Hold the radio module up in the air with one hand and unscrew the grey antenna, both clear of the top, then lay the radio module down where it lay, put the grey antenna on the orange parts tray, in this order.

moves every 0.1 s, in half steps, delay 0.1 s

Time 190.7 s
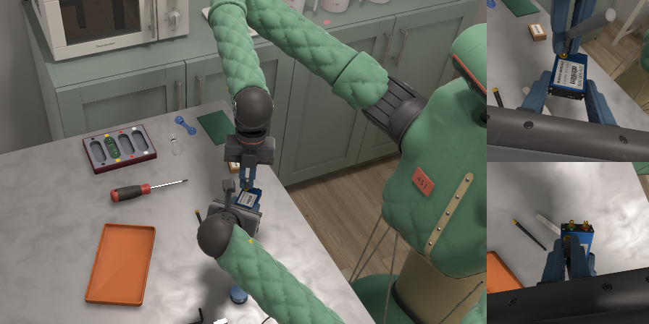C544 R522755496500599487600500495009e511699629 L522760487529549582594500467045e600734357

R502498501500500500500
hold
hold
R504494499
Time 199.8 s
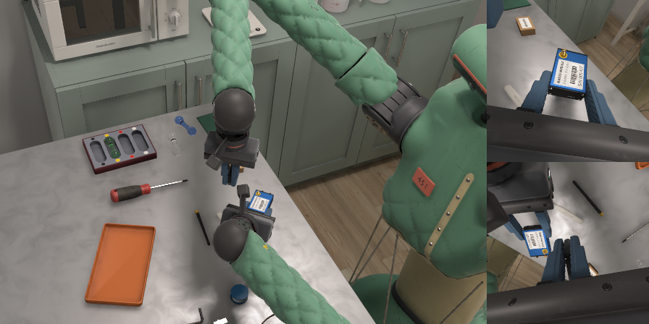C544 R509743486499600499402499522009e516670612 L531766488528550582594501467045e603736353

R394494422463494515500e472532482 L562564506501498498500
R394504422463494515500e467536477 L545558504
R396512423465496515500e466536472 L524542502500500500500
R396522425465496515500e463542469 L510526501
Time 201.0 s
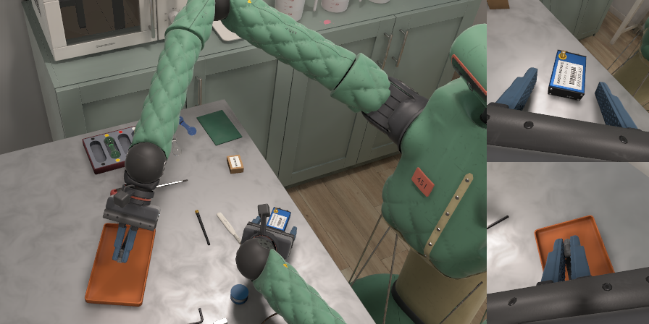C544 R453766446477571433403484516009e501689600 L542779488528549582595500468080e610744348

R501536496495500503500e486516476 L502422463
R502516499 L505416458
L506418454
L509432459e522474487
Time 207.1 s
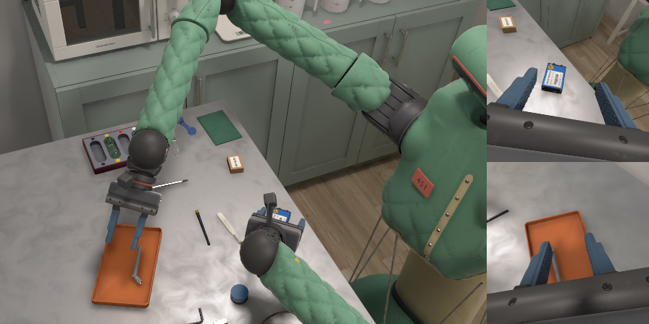C544 R453762455476568430403483517045e504690610 L543756475528549582595500468080e619732343

hold
hold
hold
hold
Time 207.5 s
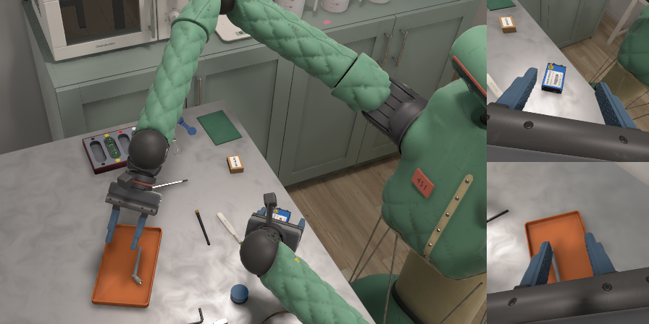C544 R453762455476568430403483517045e504690610 L543756475528549582595500468080e619732343

hold
hold
hold
hold
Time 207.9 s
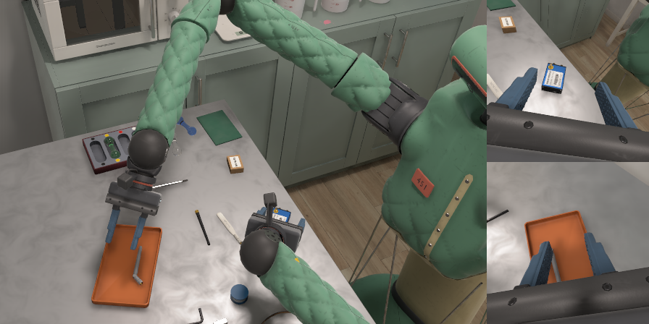C544 R453762455476568430403483517045e504690610 L543756475528549582595500468080e619732343

hold
hold
hold
hold
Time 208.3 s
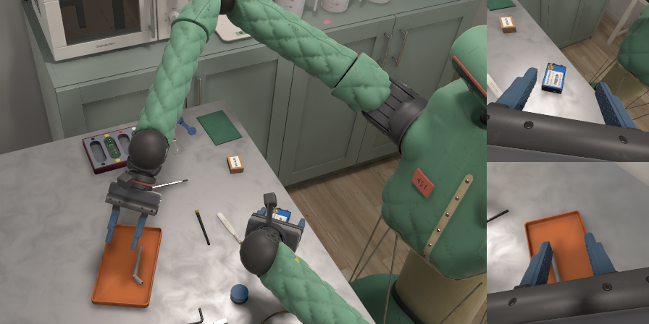C544 R453762455476568430403483517045e504690610 L543756475528549582595500468080e619732343

hold
hold
hold
hold
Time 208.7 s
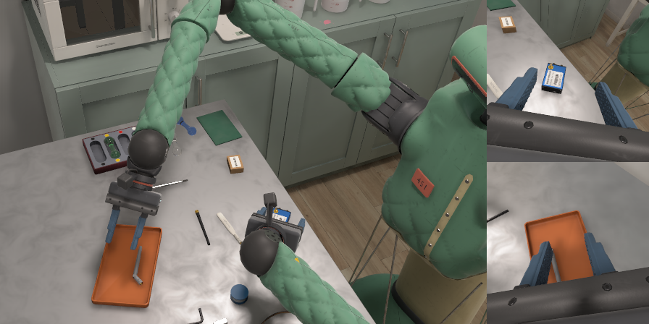C544 R453762455476568430403483517045e504690610 L543756475528549582595500468080e619732343

hold
hold
hold
hold
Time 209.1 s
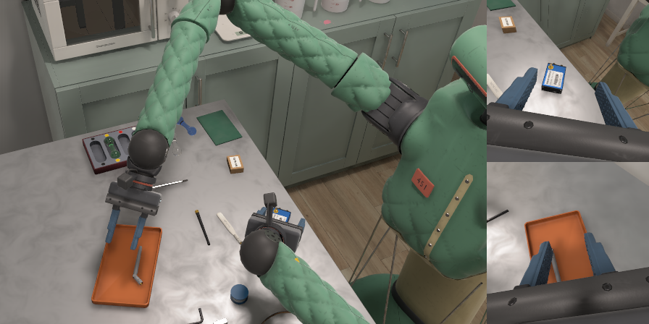C544 R453762455476568430403483517045e504690610 L543756475528549582595500468080e619732343

hold
hold
hold
hold
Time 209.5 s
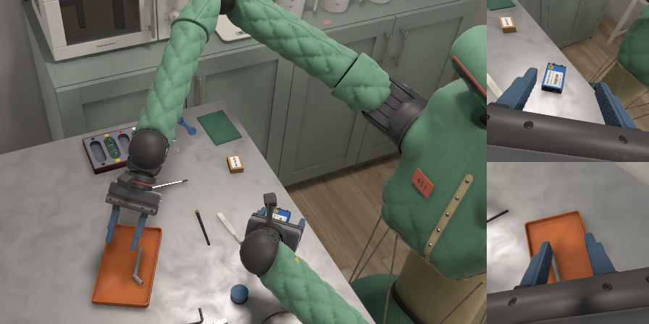C544 R453762455476568430403483517045e504690610 L543756475528549582595500468080e619732343

done
